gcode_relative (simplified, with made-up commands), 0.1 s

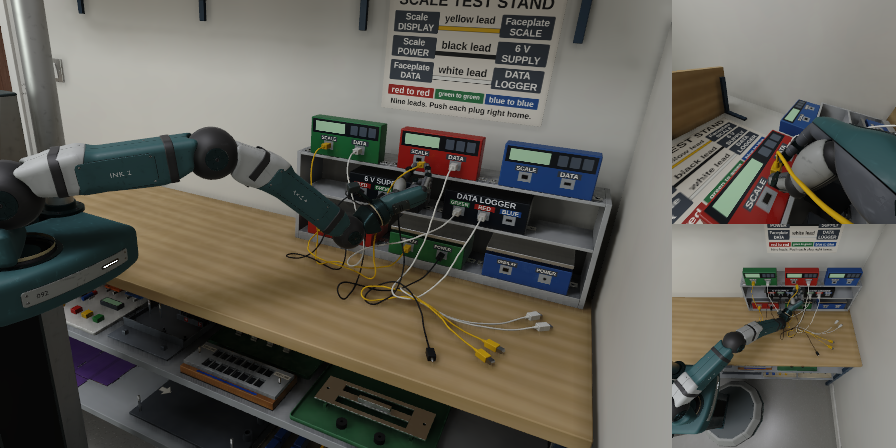R 569 656 286, -4 85 53, 100 1 7, 4, tips 15 33 124, 16 59 126, 7 45 64. Base. Camera 870 -453 584, -39 84 -37, 90 44 5

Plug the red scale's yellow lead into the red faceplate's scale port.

G91 G1 X-6.6 Y3.7 Z2.6 A-0.4 B1.5 C1.0 S0.0
